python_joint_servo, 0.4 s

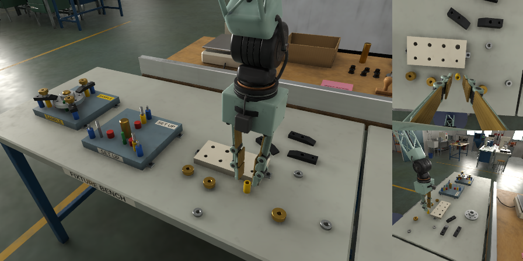R joints 3 43 106 0 32 0, 787 -42 70, 0 0 -100, -6 -100 0, 35. Torso joints 159. Base. Camera 287 -204 579, 69 43 -58, 50 -86 -5
arm.servo_j([0.056, 0.742, 1.846, 0.003, 0.551, 0.001])
arm.gripper.move(0.035)
torso.move(0.159)
base.move(0.000, 0.000, 0.000)

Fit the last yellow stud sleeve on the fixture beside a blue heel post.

arm.servo_j([0.057, 0.766, 1.849, 0.002, 0.525, 0.001])
